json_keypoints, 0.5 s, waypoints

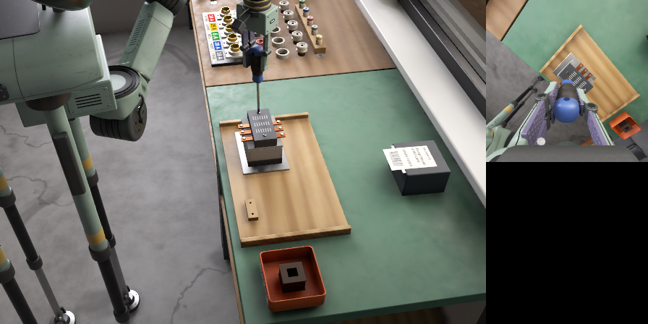R 578 -15 270, 0 0 -100, 58 -82 0, 31. Base. Camera 219 -1094 1012, 20 69 -69, 96 -30 -1
{"arm": {"points": [577.5, -15.8, 390.2, 563.3, 5.4, 270.2, 592.5, -36.1, 270.1]}, "base": [0.0, 0.0, 0.000]}

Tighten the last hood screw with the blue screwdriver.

{"arm": {"points": [579.1, -12.6, 388.1, 580.6, 7.6, 268.1, 578.2, -33.9, 268.2]}}
